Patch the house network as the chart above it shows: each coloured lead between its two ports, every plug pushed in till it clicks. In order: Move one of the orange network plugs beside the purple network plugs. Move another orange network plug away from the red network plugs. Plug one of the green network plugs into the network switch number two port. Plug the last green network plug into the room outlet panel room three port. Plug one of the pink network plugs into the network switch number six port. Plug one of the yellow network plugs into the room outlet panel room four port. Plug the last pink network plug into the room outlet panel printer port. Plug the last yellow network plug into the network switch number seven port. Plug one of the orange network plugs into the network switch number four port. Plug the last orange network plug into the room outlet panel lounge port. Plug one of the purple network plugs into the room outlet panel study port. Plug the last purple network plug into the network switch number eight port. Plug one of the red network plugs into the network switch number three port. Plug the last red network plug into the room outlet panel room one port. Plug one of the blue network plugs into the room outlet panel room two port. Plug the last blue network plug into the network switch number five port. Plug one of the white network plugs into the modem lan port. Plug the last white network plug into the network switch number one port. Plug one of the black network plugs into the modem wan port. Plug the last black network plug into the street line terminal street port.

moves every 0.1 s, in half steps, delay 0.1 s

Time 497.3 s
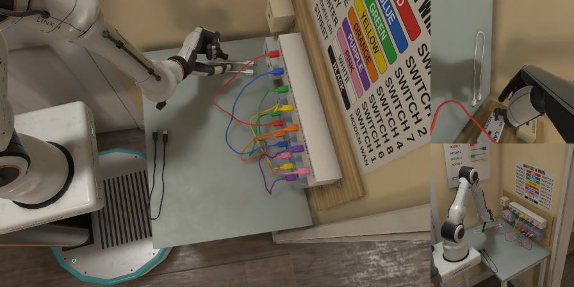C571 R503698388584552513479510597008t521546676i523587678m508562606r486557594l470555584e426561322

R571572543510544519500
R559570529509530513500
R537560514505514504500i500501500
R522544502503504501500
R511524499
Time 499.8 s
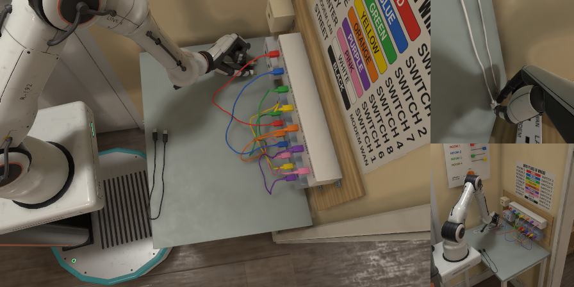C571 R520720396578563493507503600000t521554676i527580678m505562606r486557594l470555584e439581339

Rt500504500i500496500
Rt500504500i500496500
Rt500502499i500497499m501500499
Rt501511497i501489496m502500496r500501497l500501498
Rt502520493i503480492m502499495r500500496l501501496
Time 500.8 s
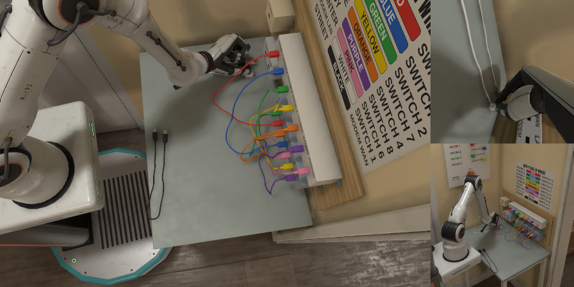C571 R520720396578563493507503600000t519559676i528574678m508562598r486557587l470557578e439581339

Rt502494500i501505500m500500503r500500502l501499502
Rt502488501i500511501m500500508l500500504
Rt502487501i500513501m500500508r500500503l499501505
Ri499510500r500500503l500500504
Ri498505500m500500502r500500503l500499502
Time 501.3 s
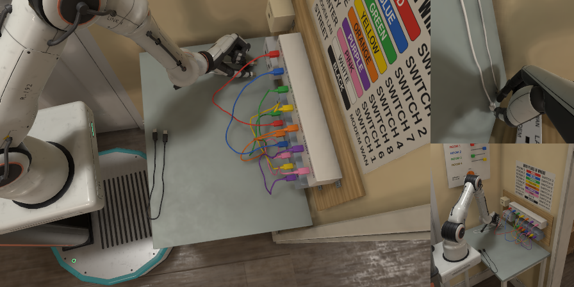C571 R520720396578563493507503600006t521547676i528585679m508562604r486557589l469558582e439581339

Rt500499500i498501500r500500503
Ri498500500r500500503l500499501
Ri498499500l501499501
Rt500501500i497500500
Ri498500500l501499501
hold
Ri498499499
R502498499
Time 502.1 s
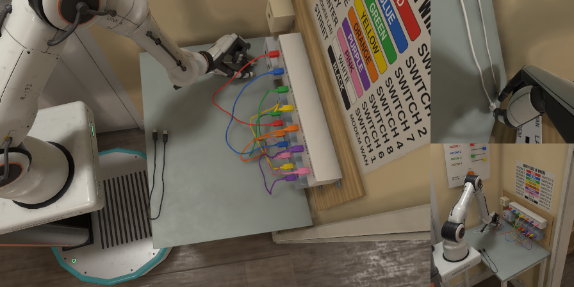C571 R520720396578563493507503600009t521545676i523588678m508562605r486557594l470555585e439581339

R508498502500502500500i499500500
R511502503
R504508500500502500500
R501512497
R499512498
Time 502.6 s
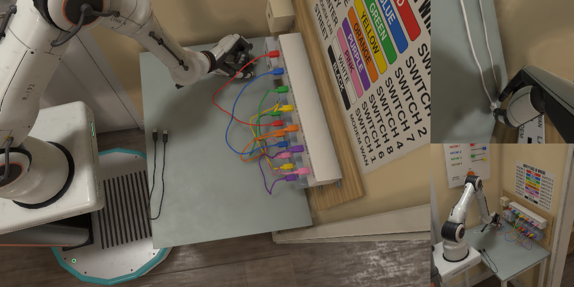C571 R522722396578562491509503600008t521545676i522587678m509562605r486557594l470555585e440583340

R497512499i500501500
R499510498
R498508496t504501500
R498508496500500500500
Rt506501500
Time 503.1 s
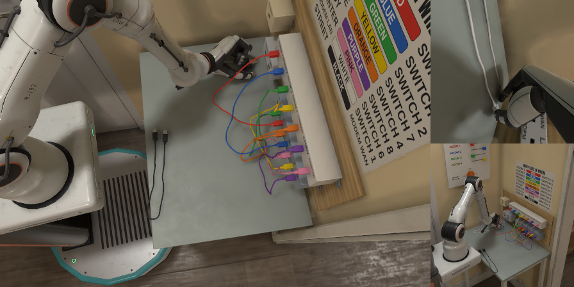C571 R522723396578562491509503600009t517545676i522587678m509562605r486557594l470555585e440584341

Rt507502501
Rt508502501
R499502498t508504500
R501496497t500501500
Ri500502501
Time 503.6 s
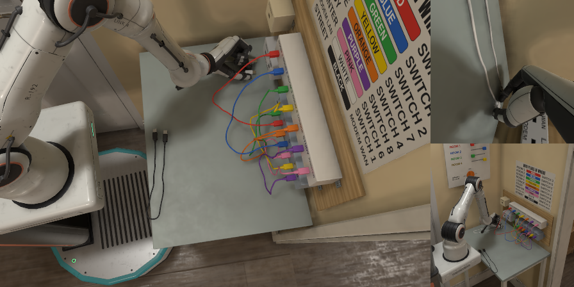C571 R522724396578562491509503600008t523545677i522587678m509562605r486557594l470555585e440585341

R499496498m499500500
Rt499500499i501500500
Rt498506500i501494500
Ri501494500
Ri501495500
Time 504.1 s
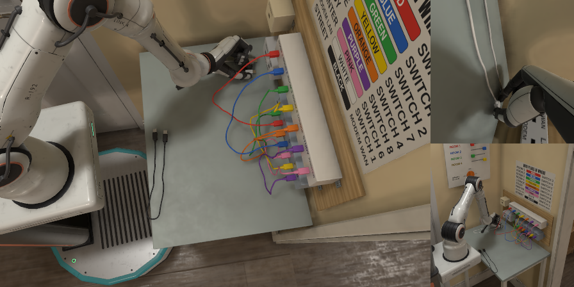C571 R522723396578562491509503600004t522548677i523585679m508562605r486557594l470555585e440584341

Rt500501499i500498499
Rt501505498i501494498m501500499r499500499l500501499
Rt501509497i501491497m501500495r500500496l501500496
Rt501510497i501491497l501501496
R498500496t501507498i500492498m501500495r500500496l501501496
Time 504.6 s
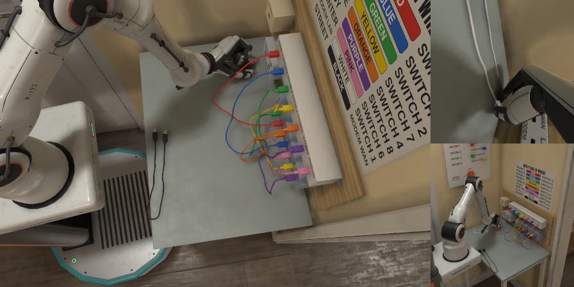C571 R522723396578562491509503600000t522551676i524583678m509562601r486557591l470556582e440584341

Rt500504499i499495498m500500496r500500496l501501496
Rt500503499i499496499m500500496r500500496l500500497
Rm500500496r500501497l500501497
Ri501496499r499502498
Rm500500499l500501500
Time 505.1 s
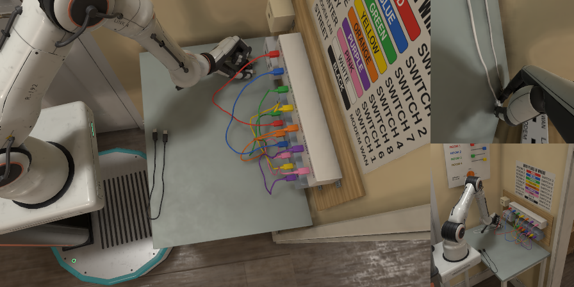C571 R522724396578562491509503600002t521550676i522583678m509563596r486557586l470557577e441584341

R499496498t501507498i501494498m500500499r499502499l500500499
R499490498i501493498m500500498r500502498
R497478495500498500500m500500496r500501497l500501497
R493464490500496500500m500501496r500501497
R487446480500490500500
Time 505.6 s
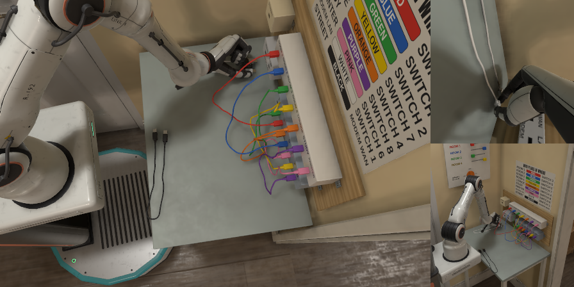C571 R521721396578562492508503600001t521551676i523583678m509563593r486559583l469558575e440583340

R485430467502486499500t500508498i501492498r500501498l501500499
R494422455502482499500t500509498i501491497m500500498
R507424451501482502500t501511497i502489496r499501498l500501499
R518438454501488502500t501512497i502488496l500501499
R526454463500494500500t501514496i502487496
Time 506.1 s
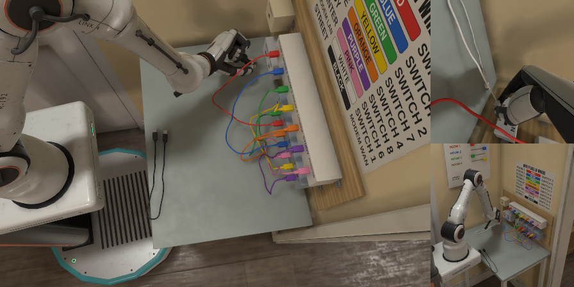C571 R520702386579562504494502600001t521551676i523582678m509564590r486561580l469559573e434568326

R525472475500496500500t501515495i502485495
R519482485t502515495m500500499
R510492493
R503496496500502500500t501510497i501489496r500501499
Rt501506499i501493498
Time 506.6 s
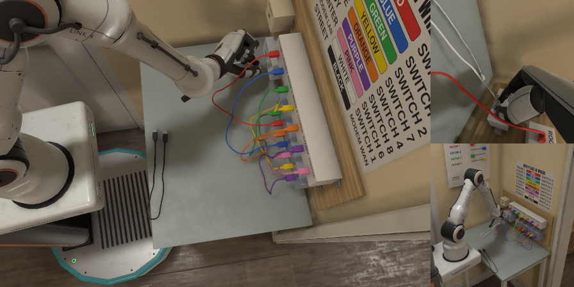C571 R525697382578562506491502600000t521552676i523582678m509564589r485561580l469560573e434565320

hold
Rm500500501
Rt501507498i501492498r500500501
R502496499501500502500
R506496499502500504500
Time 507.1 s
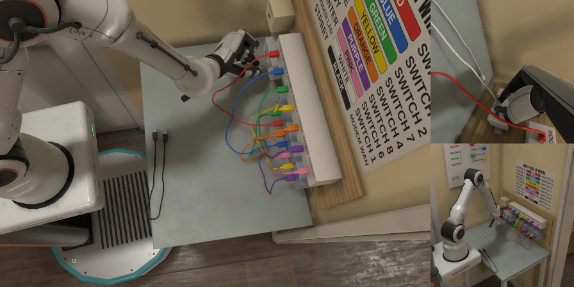C571 R525697382578562505491502600001t521551677i523583679m509564590r486561580l469560573e434565320

R509496500505502504500
R509498500505502504500
R509498500504500503500
R509498500
R507498501
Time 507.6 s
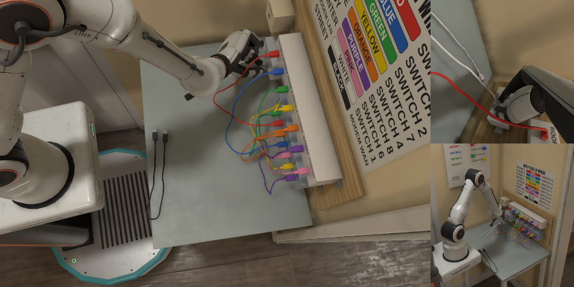C571 R528697382576564507492499600001t521551677i523583679m509564590r486561580l469560573e435565319

R507496501
R506496499
hold
hold
Rt500509497i501490497r500500499
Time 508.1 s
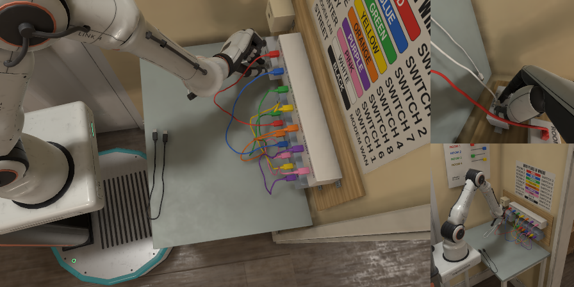C571 R529697383576564507492499600001t522551677i523583679m509564590r486561580l469560573e436566319

Rt501511497i502489497
R501498497t501513496i502486495
R504500498t501515496i502484495
R505500497t502517495i503482494m500500499
R508500498
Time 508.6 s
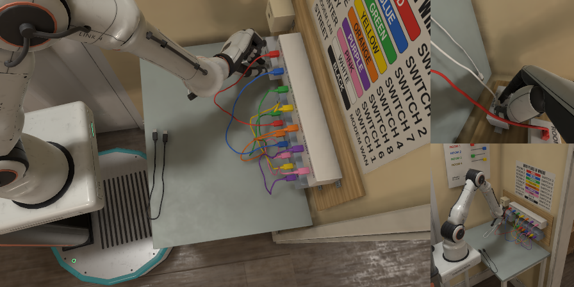C571 R529697383576564507492499600000t521552677i522582678m509564590r486561580l469560572e436566319

R508500498
hold
hold
hold
R498498496
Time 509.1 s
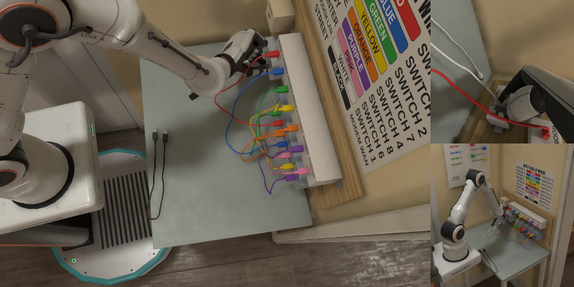C571 R530697383576564507492499600000t522552677i523582679m509564589r486561580l469560572e436567319

R496496497t501516495i502483494
R496496497t501511496i501487495m500500503r500499502l501499502
Rt500503498i500496498m499498510r500495505l501498504
Rt500497500i500502500m499500510r500497512l501497510
Rt500497500i500502500m499499512r500498510
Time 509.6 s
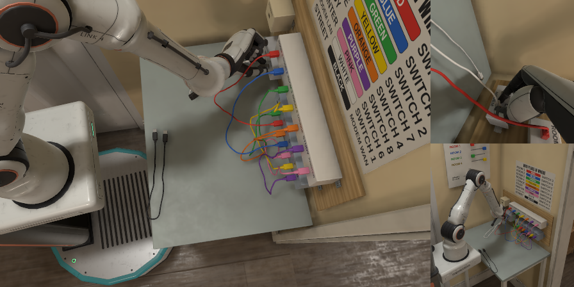C571 R530697383576564507492499600001t521551676i523583678m509562595r486558584l469558575e436566319

Rt500497500i499502500r500500507l501499506
R496498497t500498500m500499505r500500503
R485496497t500499500m500500502r500500502l500499502
R475494495
R472498495
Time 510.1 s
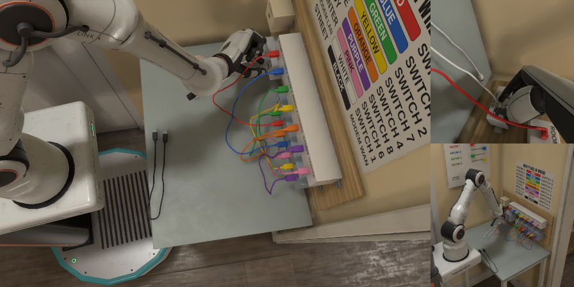C571 R528697383576564507492499600005t521548676i522585678m509562605r486557594l470556584e435566319

R477504495i500499500
R488504495l501500500
hold
hold
R497498499
R497498499500498500500
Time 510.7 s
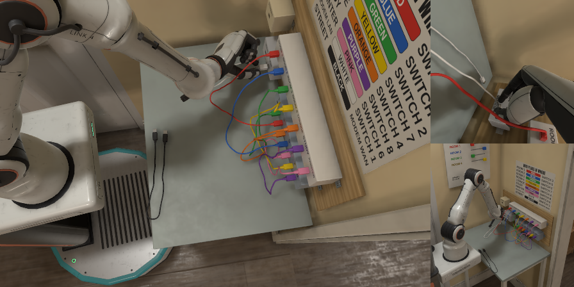C571 R524697382576564507492499600005t521547676i522585678m509562605r486557594l470555585e434565319

R497500499499496503500
R499502498500494504500
R499504498498492505500
R500504496497490506500
hold
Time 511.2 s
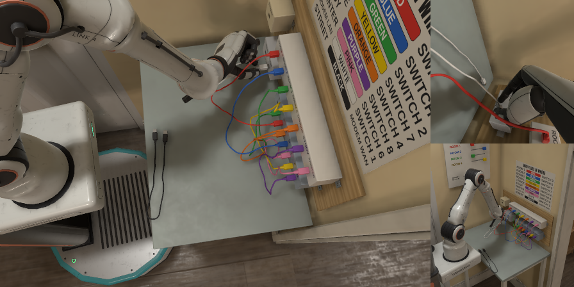C571 R524698382574566509488499599005t521547676i522585678m509562605r486557594l470555585e435565318

hold
hold
Rt500502500i500497500
Rt500504500i501495500
Rt500504500i501494500
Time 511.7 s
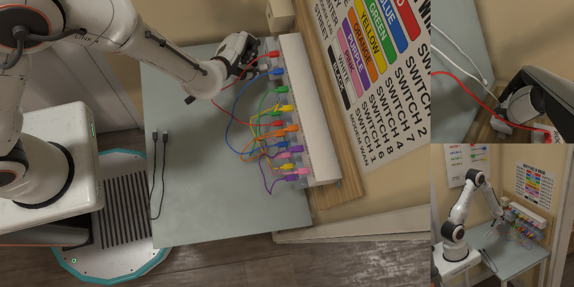C571 R524699382573568511485500599002t521549676i522582678m509562605r486557594l470555585e435565318

Rt500504500i501494500
Rt500504500i500494500
Rt500504500i501494500
Rt499500500i500498499
Rt501508498i502490497m500500499r500500498l500500499
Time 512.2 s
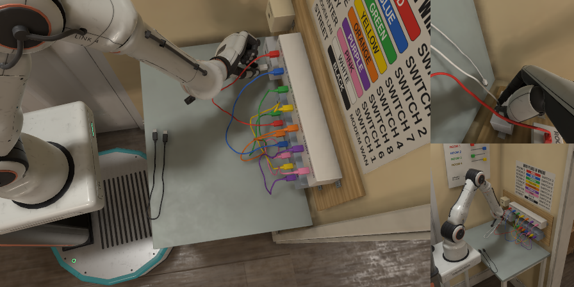C571 R524699382573568511485500599000t521553677i523576679m509562605r486557594l470555585e435565318

Rt501516495i503482494m500500495r500500496l501500496
Rt502522493i504477492r500500496
Rt502522492i504478491m500500495r500500496l501501496
Rt502523492i503477491m500500496r500500496l501501496
Rm500500496r500500496
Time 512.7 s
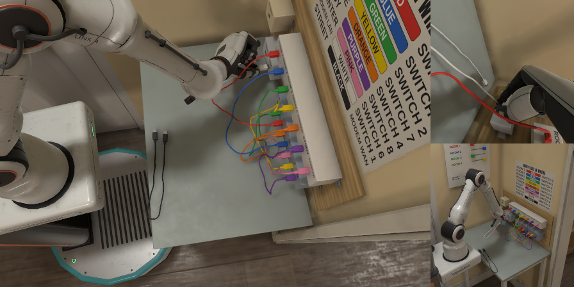C571 R524699382573568511485500599000t522554677i527573679m509562599r486557589l470556580e435565318

Rt501516495i501484494m500500496r500501496l500501497
Rt503519494i503482493m501500496r500501496l500501497
Rt503521493i504480492m501500496r500501496l500501497
Rt503524492i504477491m500500496r500501496l500501497
Rt503525491i504476490m500501496r499501497
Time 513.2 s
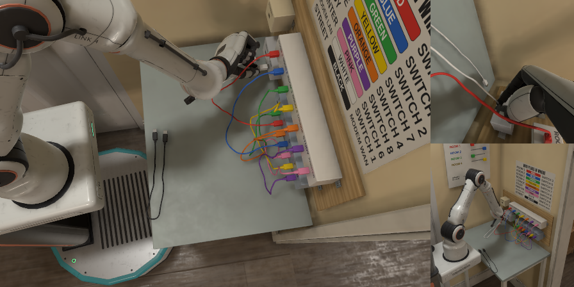C571 R524699382573568511485500599000t521554677i526573679m509562592r486558582l470558574e435565318

R504496498t502520493i501480492r499502498l500501498
R511496499t502519494m500502498l500501499
R515496499t503521493i502479492r500502499l500501499
R521496500t504524491i504476490r500502499
R525496500
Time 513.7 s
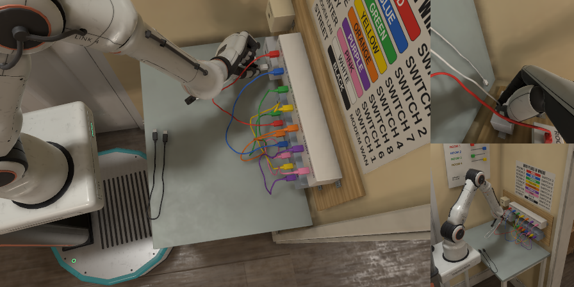C571 R524699382572568511485500599000t520554677i524572678m509564589r486560580l469559572e435565318

R526494502502500499500t503525491
hold
R514494501
hold
hold
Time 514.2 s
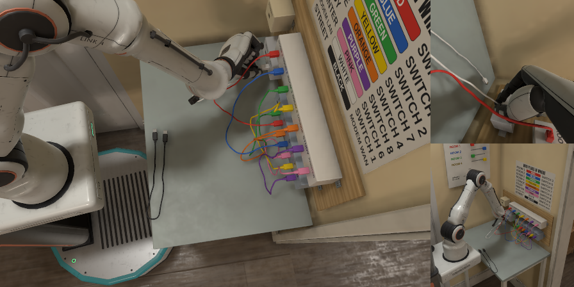C571 R527699382572568511485500599000t523556676i530570678m509564589r486561580l469559572e437566318

R503496501
R495498498t500521492i498480491
R495498498t500514495i497487494m500499504r500499502l501499502
Rt499501498i496501498m500497510r500499505l501498504
Rt501492500i497516501m500499509r500497512l501497510
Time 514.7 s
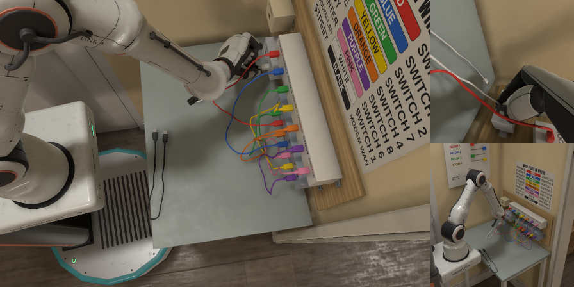C571 R526700382572568511485500599000t520556676i525572678m509563591r486560581l469559573e437566318

Rt501491501i497515501m500498511l501498506
Rt501491502i497515501m500500508l500499503
Rt500496501i499504500m500499505r500500503l500500502
Rt500499500i499500500m500501502r500500502
Rt500501500i500498500
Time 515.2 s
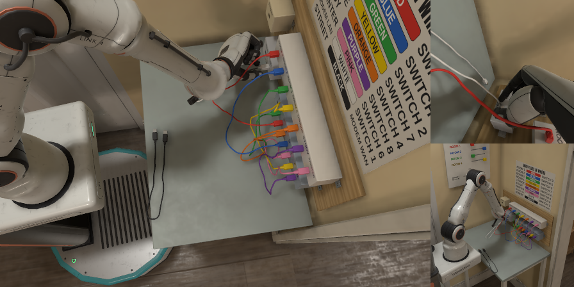C571 R526699382573568511485500599007t522546677i522587678m509561605r486557592l469556581e436566318

Rl501500502
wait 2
R493490499l500499501
R486480503t500498500i500502500
R475476521499494498500
R463484541500488496500
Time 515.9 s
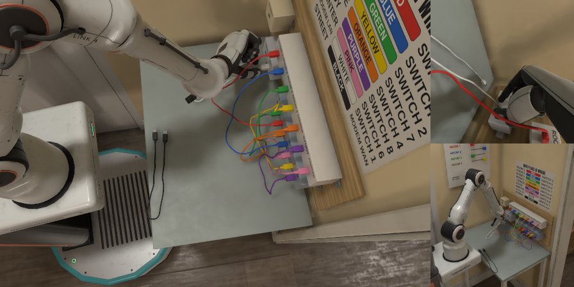C571 R524697383573568511485500599007t522546677i522586678m509562606r486557593l470555584e435565317

R464510560499482494500
R474540569499478494500
R491564567501478493500
R505576556501482493500
R517580539502486495500
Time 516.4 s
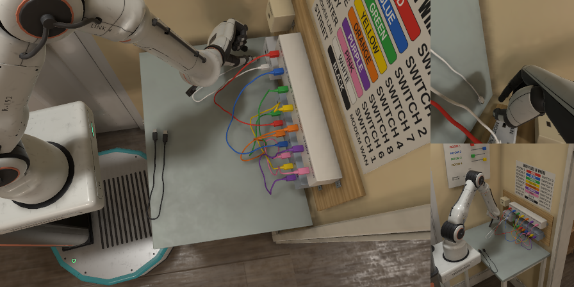C571 R519706401574564523468503595009t521545677i522587678m509562606r486557593l470555584e437570325

R521568523
R519550510
R513528502
R505510497
hold
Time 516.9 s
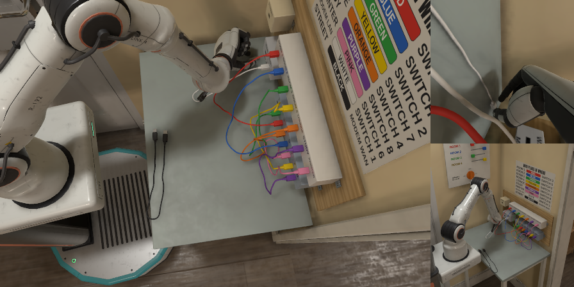C571 R523720406574563526464503593009t522545677i522587678m509562606r486557593l470555584e447585332

hold
hold
hold
hold
R505498502500496500500
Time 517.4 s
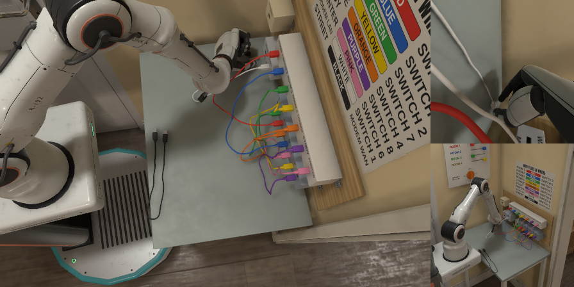C571 R523720406574562527464503593009t522545677i522587678m509562606r486557593l470555584e448585332

R513498502500494500500
R510506501
R502512499
R497514499
R499512498
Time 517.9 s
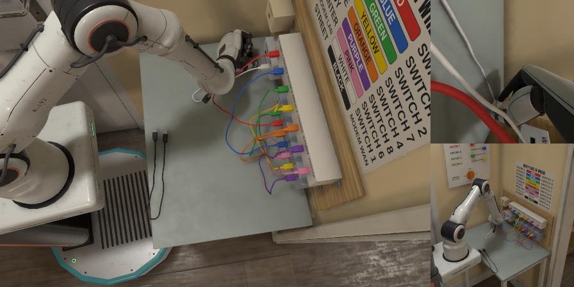C571 R525722407573562528462503592009t522545677i522587678m509562606r486557593l470555584e449588332

R499508498
R499504498
R499502498
hold
hold
Rt500507499i501495500
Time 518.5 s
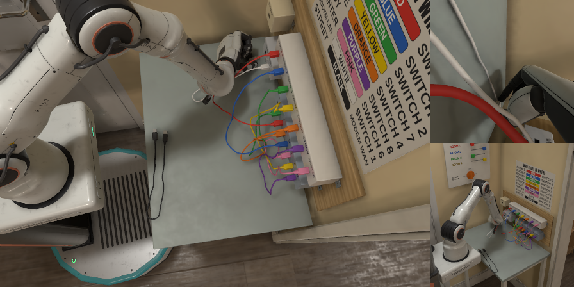C571 R525724407573562529462503592009t522545677i522587678m509562606r486557593l470555584e450590333

hold
Rt500506500
Rt500504500i501493499
R500502496t500501500i501495499
Rt500505498i501492498m500500496r500500497l501501497
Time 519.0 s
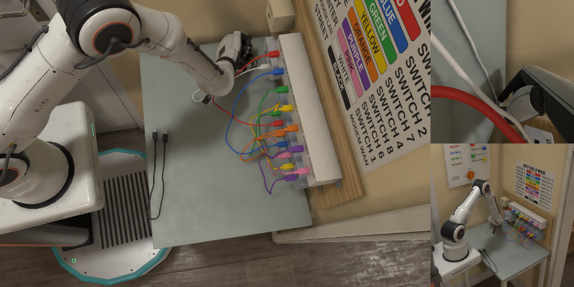C571 R525724407573562529461502592001t522551677i522585679m509562606r486557593l470555584e450590333

Rt501507497i502490497m500499495r500500496l501501496
Rr500500496
Rt501508498i502489497m500500495r500500496l501501496
Rm500500495r500500496
R500504496r500500496l501501497
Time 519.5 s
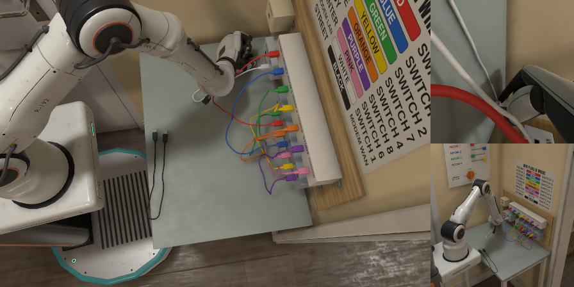C571 R525724407573562529461502592000t522552676i522584679m509562599r486557588l470557579e450590333

Rm500500496r500501496l500501497
Rm500500496r500501496l500501497
hold
Rm500500496r499501497l500501497
R498500496t501511497i502486496m500501496r499501497
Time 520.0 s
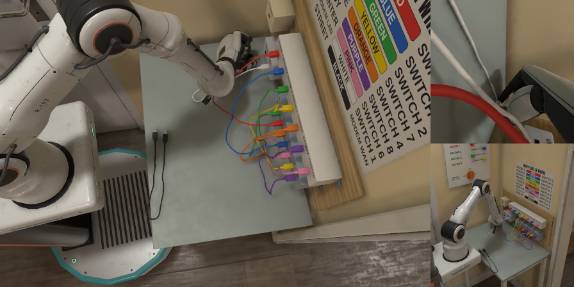C571 R525724407573562529461502592000t522552676i522584679m510562593r486558583l470558575e450590333

R497494495i502486495r499502498
R490482494t501512496m500501498r500502498l500501499
R480464493500502500500t501510497i502488496
R466450487503504501500t500507498i501493498r500502499
R453438480503506501500m499500501r499501500l500499501
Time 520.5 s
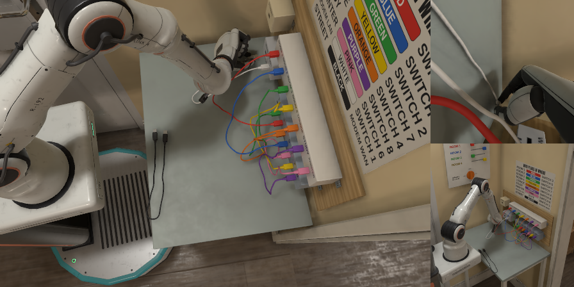C571 R522719406573562528462502593000t521551676i522582678m510564589r486560580l469560572e448586332

R444430471503508501500t501508498i501492498
R441426466502508504500t501509497i501490497m499500500l501500500
R441426459500508504500t501510497i502489497m500500499
R444424451500508504500t501511497i502488496
R449426444498508505500t501512496i502486495
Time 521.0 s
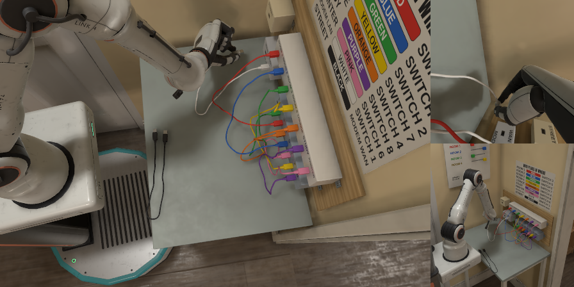C571 R507700397573563525469499595000t521552676i522583679m509564589r485561580l469559573e434567325

R456430440497510506500r500500499
R463432431497510506500t502513496i502487496
R471438425498510508500i502488496
R481446415498512508500
R493456408496512509500
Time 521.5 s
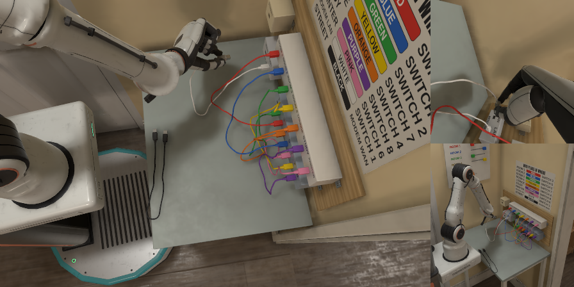C571 R496682379571568518477499597000t522551676i522582678m509564589r486561579l469559572e413551309

R506466401498510508500
R516476400498510505500
R522486402
R526494409497504499500
R522498422
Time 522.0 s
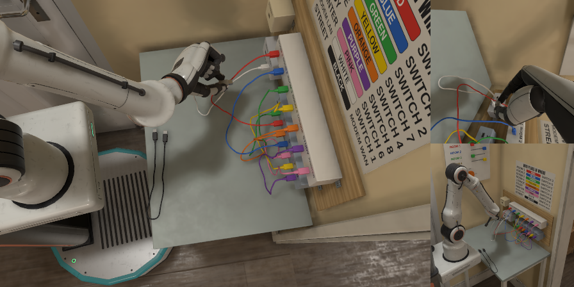C571 R499675351570570513483498599000t522551676i523582678m509564589r486561579l469559572e401546296

R515502448
R510502472
R505500488499502498500
R502498495499502498500t501509498i501491498
Rt501506499i501495499
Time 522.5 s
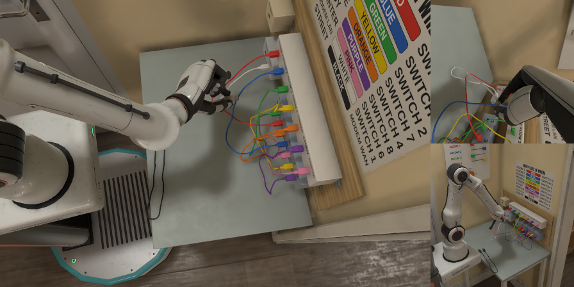C571 R501676344571570513484499599000t522551676i523582678m509564589r486561579l469559572e402546295

Rm500500501r500500501l500499501
Ri501493498m500500502r500500502l501499502
R502502499
R507506496
R518512495504502498500
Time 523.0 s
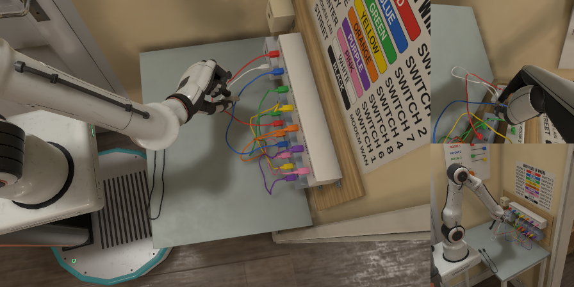C571 R502676343571570512484499599001t522551677i522583679m509563591r486561581l469558574e402546295

R528520494504502495500
R535528497503502494500t501508498
R537534505503500494500t501507498
R535534518502500492500t501508497i501491497r500500499l500500499
R529532528t500510497i502488496m500500499
